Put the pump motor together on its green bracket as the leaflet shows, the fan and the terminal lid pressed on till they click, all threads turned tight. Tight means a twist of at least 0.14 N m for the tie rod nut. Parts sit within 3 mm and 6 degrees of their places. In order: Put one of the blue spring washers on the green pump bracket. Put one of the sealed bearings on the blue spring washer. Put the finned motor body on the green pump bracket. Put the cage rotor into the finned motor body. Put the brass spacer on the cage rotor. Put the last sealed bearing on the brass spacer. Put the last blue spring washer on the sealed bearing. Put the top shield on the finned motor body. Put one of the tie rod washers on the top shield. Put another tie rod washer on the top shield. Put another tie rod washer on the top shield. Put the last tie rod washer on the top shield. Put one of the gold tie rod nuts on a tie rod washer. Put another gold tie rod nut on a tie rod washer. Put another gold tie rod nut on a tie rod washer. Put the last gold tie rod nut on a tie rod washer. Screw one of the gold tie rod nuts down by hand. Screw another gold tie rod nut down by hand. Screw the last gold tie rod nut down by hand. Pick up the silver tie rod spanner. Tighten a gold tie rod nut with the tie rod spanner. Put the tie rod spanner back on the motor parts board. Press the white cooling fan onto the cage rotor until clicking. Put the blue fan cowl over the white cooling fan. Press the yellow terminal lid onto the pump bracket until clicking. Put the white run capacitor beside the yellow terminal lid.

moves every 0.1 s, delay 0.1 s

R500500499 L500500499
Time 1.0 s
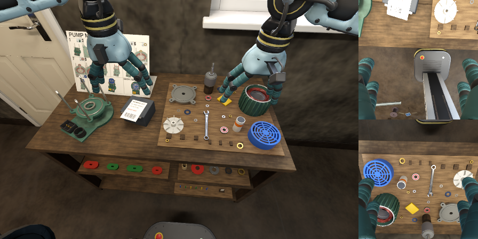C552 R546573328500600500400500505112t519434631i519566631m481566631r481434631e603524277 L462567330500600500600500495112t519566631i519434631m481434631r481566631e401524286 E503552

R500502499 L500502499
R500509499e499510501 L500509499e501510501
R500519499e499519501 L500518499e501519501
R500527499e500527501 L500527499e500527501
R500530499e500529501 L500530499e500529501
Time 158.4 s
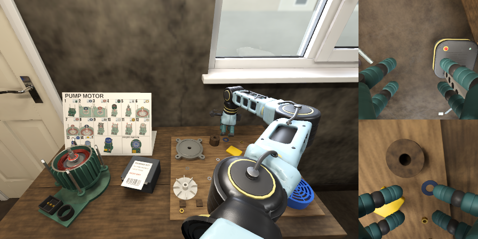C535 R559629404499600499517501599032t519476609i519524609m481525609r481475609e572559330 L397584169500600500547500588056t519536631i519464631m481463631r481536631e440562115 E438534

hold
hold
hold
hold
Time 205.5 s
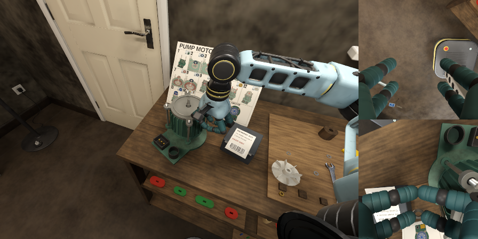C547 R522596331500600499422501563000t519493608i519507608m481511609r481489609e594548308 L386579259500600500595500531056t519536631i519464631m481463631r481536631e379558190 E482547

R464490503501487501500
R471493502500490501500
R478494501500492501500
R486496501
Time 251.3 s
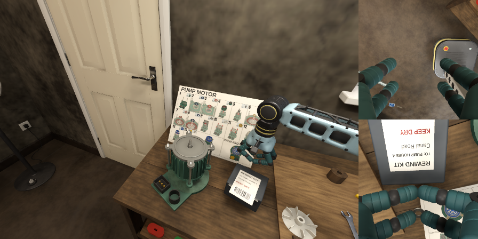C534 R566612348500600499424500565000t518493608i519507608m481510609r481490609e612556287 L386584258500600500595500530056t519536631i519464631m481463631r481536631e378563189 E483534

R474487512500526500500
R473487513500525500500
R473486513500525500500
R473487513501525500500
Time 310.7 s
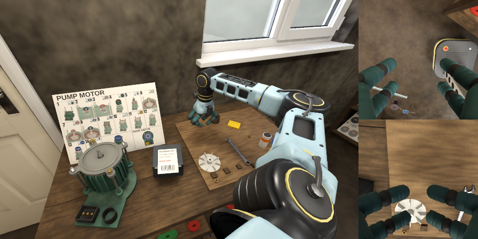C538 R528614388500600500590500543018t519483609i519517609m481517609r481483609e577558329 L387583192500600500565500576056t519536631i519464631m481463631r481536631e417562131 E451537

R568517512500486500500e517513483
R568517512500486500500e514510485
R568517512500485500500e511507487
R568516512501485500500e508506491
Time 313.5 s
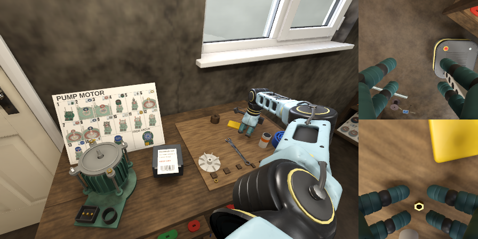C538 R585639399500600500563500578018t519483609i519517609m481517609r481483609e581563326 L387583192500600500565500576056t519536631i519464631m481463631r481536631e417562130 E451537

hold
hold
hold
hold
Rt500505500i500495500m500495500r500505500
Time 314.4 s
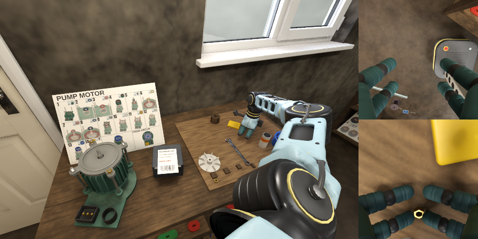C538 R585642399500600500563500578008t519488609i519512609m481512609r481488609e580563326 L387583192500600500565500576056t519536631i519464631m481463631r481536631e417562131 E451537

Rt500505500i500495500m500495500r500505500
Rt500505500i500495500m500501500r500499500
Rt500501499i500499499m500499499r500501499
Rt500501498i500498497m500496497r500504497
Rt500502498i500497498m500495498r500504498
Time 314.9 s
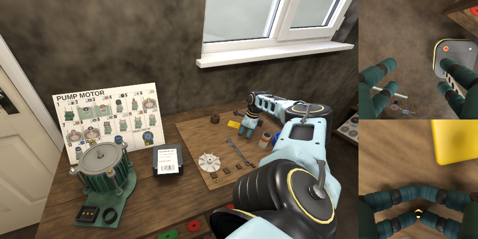C538 R585642399500600500563500578000t519494609i519508609m481510609r481490609e580563326 L387583192500600500565500576056t519536631i519464631m481463631r481536631e417562131 E451537

Rt500502499
hold
Ri500498499m500496498
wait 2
R499496499
R497492498500498501500e504496497
R491488496500492501500
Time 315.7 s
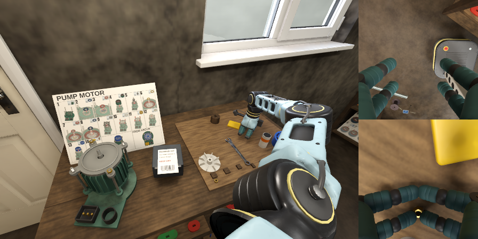C538 R585642399500600500563500578000t519494609i519507609m481509610r481490609e580563326 L387583192500600500565500576056t519536631i519464631m481463631r481536631e417562131 E451537

R484486493500484500500
R474485490500475500500t500501499
R467485486500467500500
R461484484500461500500
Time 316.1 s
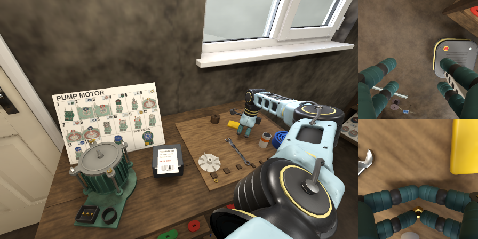C538 R581638397500600500552500586000t519494609i519507609m481509610r481490609e583562324 L387583192500600500565500576056t519536631i519464631m481463631r481536631e417562131 E451537

R458484482500457500500i500499499
R456484482500455500500t500501499
R454484481499454501500
R454484481499454501500
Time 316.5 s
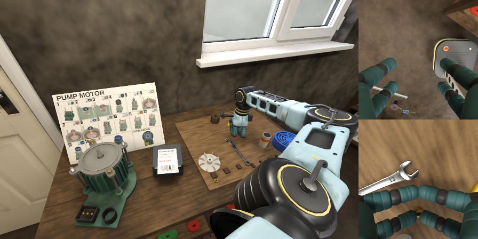C538 R566632392500600501503499600000t519494609i519507609m481509610r481490609e587562320 L387583192500600500565500576056t519536631i519464631m481463631r481536631e417562131 E451537

R453484481499454501500
R454484481499454500500e499500501
R453484481499454500500e497502503
R453484481499454501500e496499505
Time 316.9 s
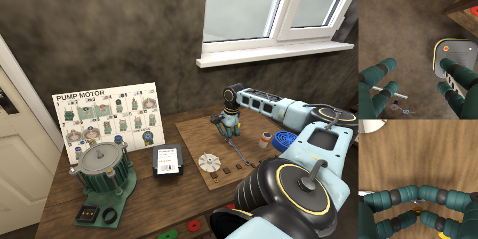C538 R552627386501600500454500589000t519494609i519507609m481509610r481490609e588561319 L387583192500600500565500576056t519536631i519464631m481463631r481536631e417562131 E451537

R453484481499454501500r500504498e494498507
R454484481500455501500
R454484481500455501500
R454484481500455500500
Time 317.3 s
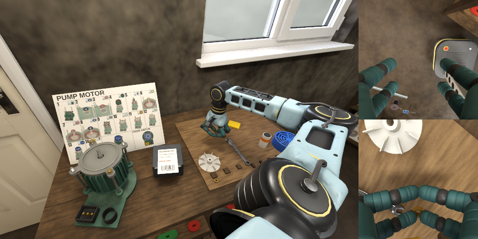C538 R537622380500600500417500556000t519494609i519507609m481509610r481490610e586561321 L387583192500600500565500576056t519536631i519464631m481463631r481536631e417562131 E451537

R455484481499454500500
R454484481499454500500
R454484481499454500500
R455484481500455501500
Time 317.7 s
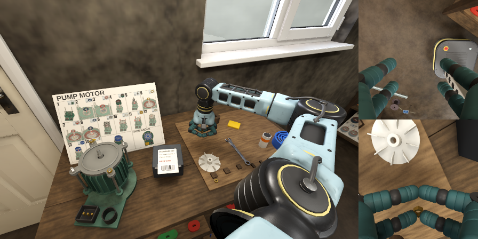C538 R522618374500600500400500509000t519494609i519507609m481509610r481490610e582559325 L387583192500600500565500576056t519536631i519464631m481463631r481536631e417562131 E451537

R455484481500455501500
R455484481500455501500
R455484481500455500500
R455484481500455500500
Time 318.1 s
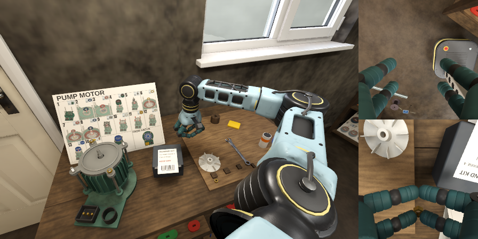C538 R508613369500600500409500460000t519494609i519507609m481509610r481490610e576557331 L387583192500600500565500576056t519536631i519464631m481463631r481536631e417562131 E451537

R454485481500454500500
R454484481499454501500
R455484481499454501500e467487515
R455484481499455501500e466485514
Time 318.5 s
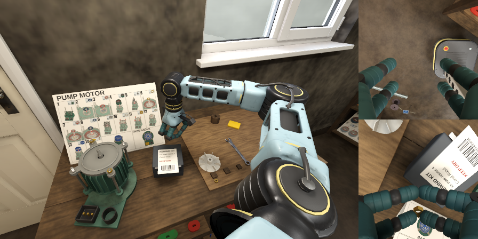C538 R493608363500600500440500420000t519494609i519507609m481509610r481490610e566554337 L387583192500600500565500576056t519536631i519464631m481463631r481536631e418562131 E451537

R455484482500455501500
R455484482500455500500
R455484482500455501500
R455484481500455501500
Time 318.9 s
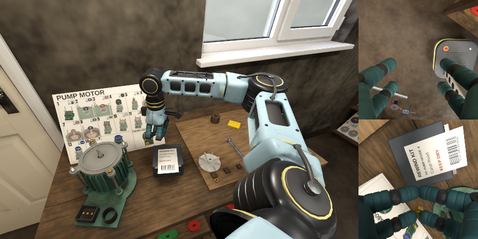C538 R478602357500600500486500401000t519494609i519507609m481509610r481491610e555550341 L387583192500600500565500576056t519536631i519464631m481463631r481536631e418562131 E451537

R455484481500455501500
R456485482500456501500
R459486483500458501500
R465488485500464501500e465490500
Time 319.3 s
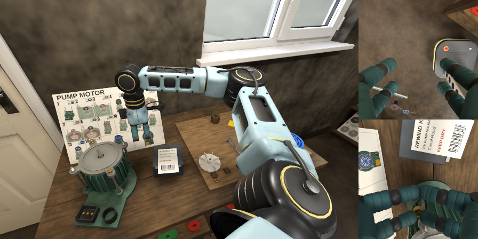C538 R466598352500600500529499404000t519494609i519507609m481509610r481490610e542546343 L387583192500600500565500576056t519536631i519464631m481463631r481536631e418562131 E451537

R472490488500471501500
R482493492501481501500
R491496495i500498499
hold
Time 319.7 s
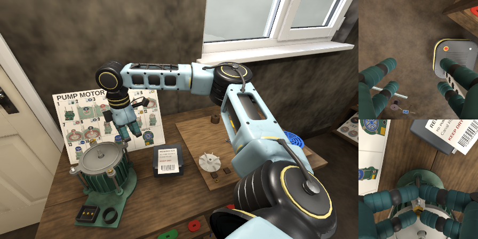C538 R455595348500600500561500421000t519494609i519507609m481509610r481490610e532544343 L387583192500600500565500576056t519536631i519464631m481463631r481536631e418562131 E451537

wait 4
R502500500
hold
R502500501
hold
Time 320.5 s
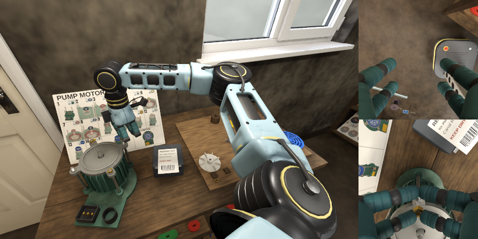C538 R455595347500600500563500422000t519494609i519507609m481509610r481490610e532544343 L387583192500600500565500576056t519536631i519464631m481463631r481536631e418562131 E451537

hold
hold
R501502499
R501505499
R501507499
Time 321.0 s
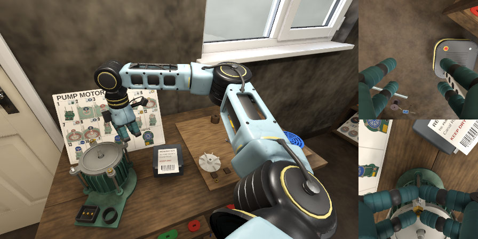C538 R455595348500600500563500422000t519494609i519507609m481509610r481490610e532544343 L387583192500600500565500576056t519536631i519464631m481463631r481536631e418562131 E451537

R501508499501500501500
R501508499
R501508499
R501508499500500500500i500499499
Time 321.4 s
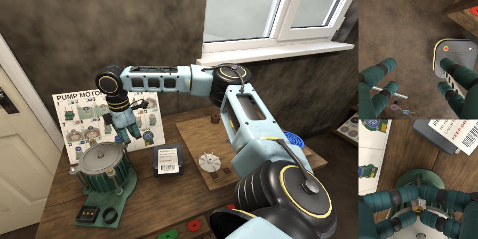C538 R455597348499600501562501422000t519494609i519507609m481509610r481490610e532545343 L387583192500600500565500576056t519536631i519464631m481463631r481536631e418562131 E451537

R501507500
R501505500
hold
hold
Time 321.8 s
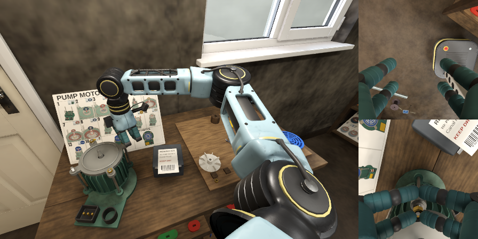C538 R455600348499600501562501422000t519494609i519507609m481509610r481490610e532546344 L387583192500600500565500576056t519536631i519464631m481463631r481536631e418562131 E451537

hold
R503501496500523500500
R504501493500547500500e501498500
R504501489500565500500e501495499
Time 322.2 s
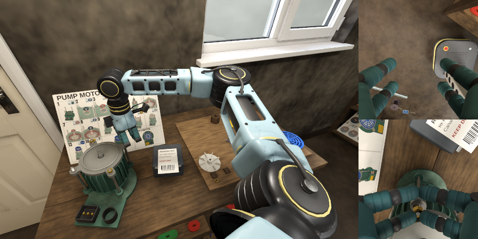C538 R455600348499600501559501419000t519494609i519507609m481509609r481490610e532546344 L387583192500600500565500576056t519536631i519464631m481463631r481536631e418562131 E451537

R502501488500573499500i500498499
R500501488500576499500
R497501488499577500500
R495501489499577500500e492495499
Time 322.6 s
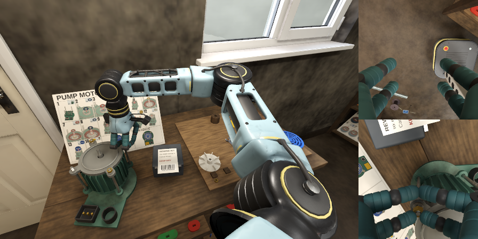C538 R455599344500600501478501402000t519494609i519507609m481509609r481490610e532544344 L387583192500600500565500576056t519536631i519464631m481463631r481536631e417562131 E451537

R493501490499576500500e491495499
R491501492499576500500e487493498
R490501494500577500500
R489501497500577500500
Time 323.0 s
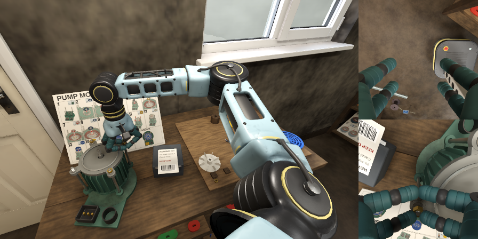C538 R453600341501600501413501451000t519494609i519507609m481509609r481490610e530543343 L387583192500600500565500576056t519536631i519464631m481463631r481536631e418562131 E451537

R489501500499577500500
R489501502499577500500e489497498
R490501505499577500500e489494497
R491501507500577500500e490494497
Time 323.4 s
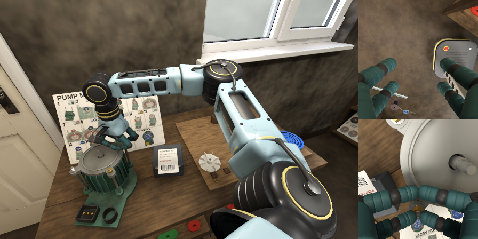C538 R449600341501600500405501533000t519494609i519507609m481509609r481490610e526542343 L387583192500600500565500576056t519536631i519464631m481463631r481536631e418562131 E451537

R493501509500577500500e492496498
R495501510500576501500e495495498
R497500511500576501500
R500500512500577501500
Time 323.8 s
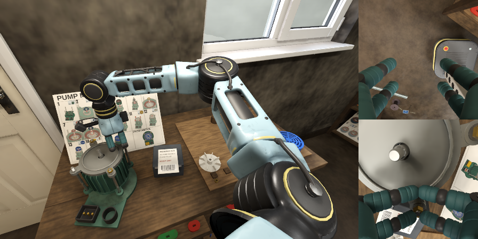C538 R447600343501600498461502592000t519494609i519507609m481509609r481490610e523540342 L387583192500600500565500576056t519536631i519464631m481463631r481536631e418562131 E451537

R502501512500577500500
R505501512500577500500e503497500
R507501511501576500500e505496500
R509500509501576500500e507495500
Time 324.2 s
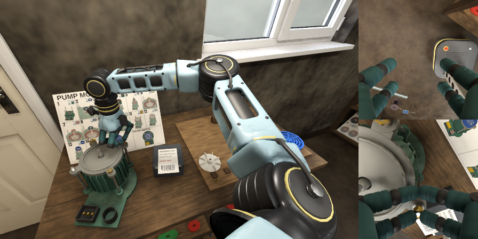C538 R447600347499600498543502590000t519494609i519507609m481509609r481490610e523539341 L387583192500600500565500576056t519536631i519464631m481463631r481536631e418562131 E451537

R510501507501572500500e508493499
R509501505500553500500e506496500
R506500502500531500500
Ri500499499
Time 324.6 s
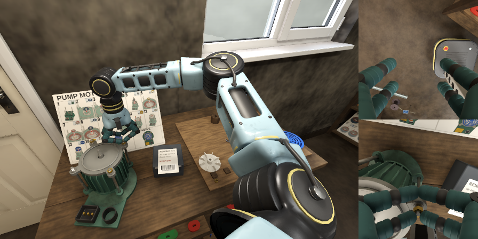C538 R449600349499600499590502544000t519494609i519507609m481509609r481490610e526538341 L387583192500600500565500576056t519536631i519464631m481463631r481536631e418562131 E451537

hold
hold
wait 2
Rt500497500i500501499m500499498r500502498
Rt500492500i500507500m500504499r500497499
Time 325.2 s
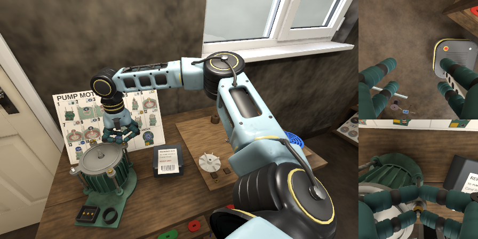C538 R450600349499600499594501533000t519494608i519507608m481509609r481490610e526538341 L387583192500600500565500576056t519536631i519464631m481463631r481536631e418562131 E451537

Rt500489501i500510501m500507500r500493500
R501500500i500508501r500493500
Rt500496500m500505500
hold
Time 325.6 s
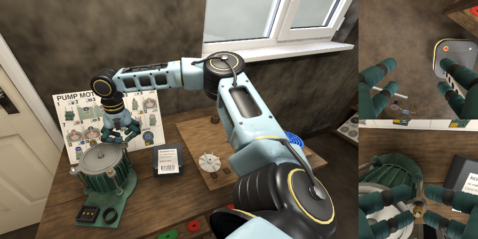C538 R450600349499600499594501534013t519485609i519514609m481514609r481486609e526538341 L387583192500600500565500576056t519536631i519464631m481463631r481536631e418562130 E451537

hold
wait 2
R513493500
R526487500
R543488500
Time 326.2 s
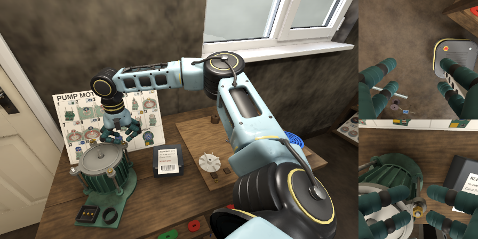C538 R450600349499600499594501534018t519483609i519517609m481517609r481483609e527538341 L387583192500600500565500576056t519536631i519464631m481463631r481536631e418562130 E451537

R557493500
R566499500
R570504501
R571506500
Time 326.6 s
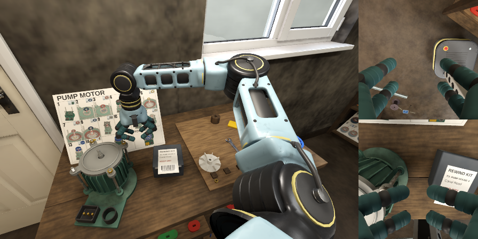C538 R465597350498600500594502533018t519483609i519517609m481517609r481483609e543539342 L387583192500600500565500576056t519536631i519464631m481463631r481536631e418562131 E451537

R570507500
R566507499
R559507499
R541505499
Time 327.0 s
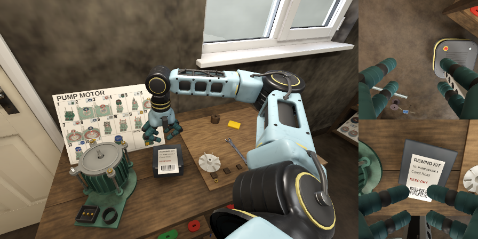C538 R487599350498600500594502533018t519483609i519517609m481517609r481483609e564549337 L387583192500600500565500576056t519536631i519464631m481463631r481536631e418562131 E451537

R523503499
hold
hold
hold
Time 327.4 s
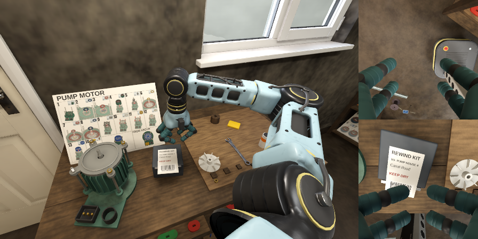C538 R497601350498600500594502533018t519483609i519517609m481517609r481483609e572554333 L387583192500600500565500576056t519536631i519464631m481463631r481536631e417562131 E451537

hold
B500501499
B504508494
B510521484
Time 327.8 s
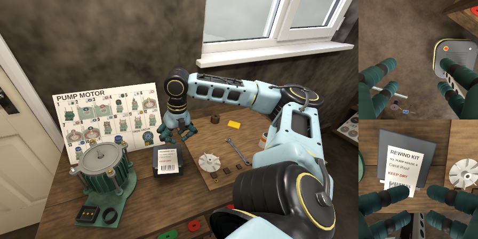C538 R497601350499600499594501534018t519483609i519517609m481517609r481483609e572554333 L387583192500600500565500576056t519536631i519464631m481463631r481536631e417562131 E451537

B517534473
B522544465
B525548462
B524547463
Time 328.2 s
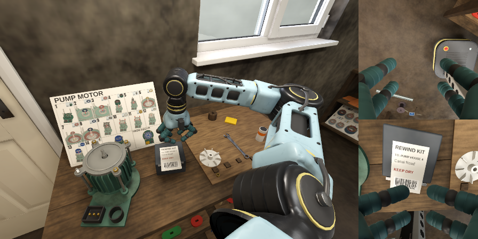C538 R496601350499600499594502534018t519483609i519517609m481517609r481483609e569554331 L387583192500600500565500576056t519536631i519464631m481463631r481536631e412562130 E451537

B521540468
B515529477
B507514488
hold
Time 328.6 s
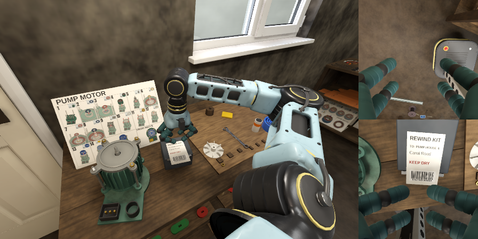C537 R498601350499600500594501534018t519483609i519517609m481517609r481483609e574554334 L388584193501600500565499576056t519536631i519464631m481463631r481536631e419562131 E451537

hold
hold
hold
R498499499
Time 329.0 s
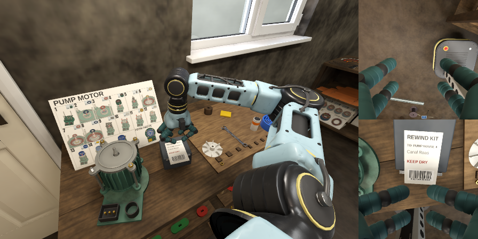C538 R497601350498600499594502533018t519483609i519517609m481517609r481483609e571554333 L387583192500600500565500576056t519536631i519464631m481463631r481536631e417562130 E451537

hold
hold
hold
hold
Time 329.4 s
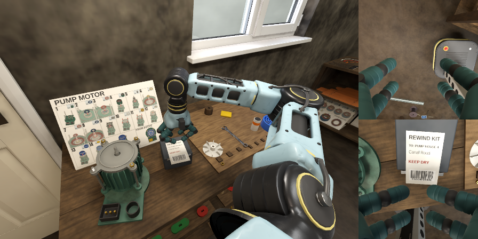C538 R497601350499600499594501534018t519483609i519517609m481517609r481483609e572554333 L387583192500600500565500576056t519536631i519464631m481463631r481536631e418562131 E451537

hold
R508504499500487500500
R518509499500473500500
R528515500500457500500
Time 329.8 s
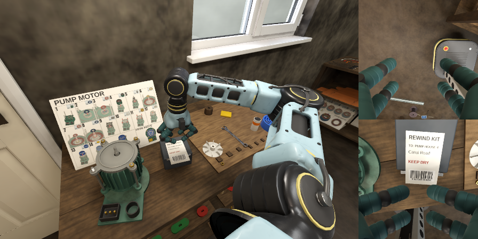C538 R498601350499600499593501536018t519483609i519517609m481517609r481483609e573555333 L387583192500600500565500576056t519536631i519464631m481463631r481536631e418562131 E451537

R535519500500446500500
R539522500500439500500
R541523500501436500500e526524472
R541523499501434500500e526524469
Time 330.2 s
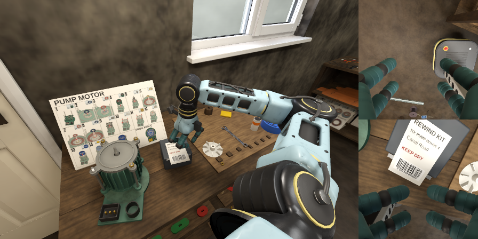C538 R507606350499600499562502578018t519483609i519517609m481517609r481483609e580560327 L387583192500600500565500576056t519536631i519464631m481463631r481536631e418562131 E451537

R541523499501434499500e524523468
R541523499501434499500e522519467
R541523499501434499500e520517466
R541523499500434500500e519514465
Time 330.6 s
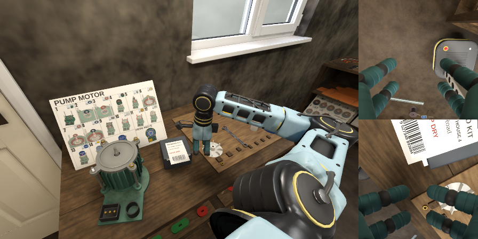C538 R520614350500600500495500600018t519483609i519517609m481517609r481483609e588568317 L387583192500600500565500576056t519536631i519464631m481463631r481536631e417562131 E451537

R541523499500433500500e518509465
R541523499500433500500e517505465
R541523498501434500500e515500466
R538521497501438499500e514500467
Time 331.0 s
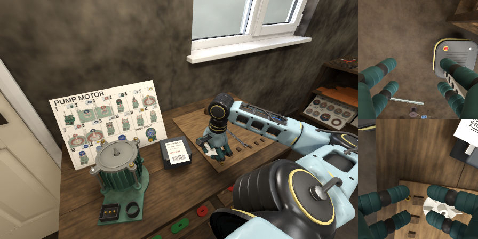C538 R533621350499600499430500571018t519483609i519517609m481517609r481483609e595572306 L387583192500600500565500576056t519536631i519464631m481463631r481536631e417562131 E451537

R534519495501445499500e511498471
R523513495501461499500
R513507497
hold
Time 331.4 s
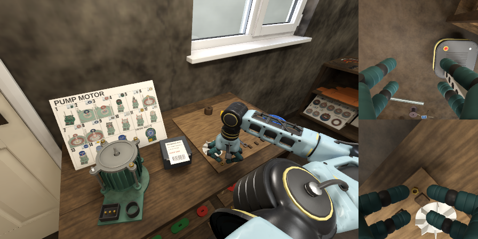C538 R544628349500600500402500518018t519483609i519517609m481517609r481483609e598571296 L387583192500600500565500576056t519536631i519464631m481463631r481536631e417562131 E451537

hold
hold
R501500499
R501502499500499500500
R501511499499495500500
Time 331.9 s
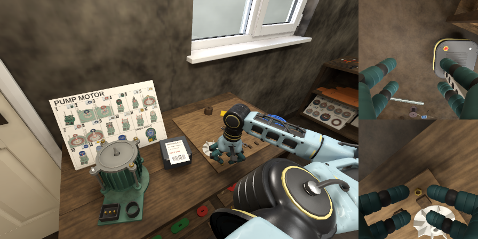C538 R545628349500600500400500510018t519483609i519517609m481517609r481483609e599571295 L387583192500600500565500576056t519536631i519464631m481463631r481536631e417562131 E451537

R502522499499492500500
R502530500499492500500e499501503
R502533500
R501528500
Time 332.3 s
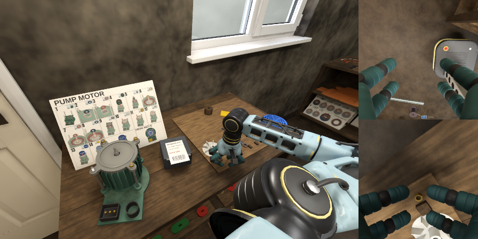C538 R545633349500600500400500504018t519483609i519517609m481517609r481483609e599571296 L387583192500600500565500576056t519536631i519464631m481463631r481536631e417562131 E451537

R500520499
R500511499
R500505499
hold
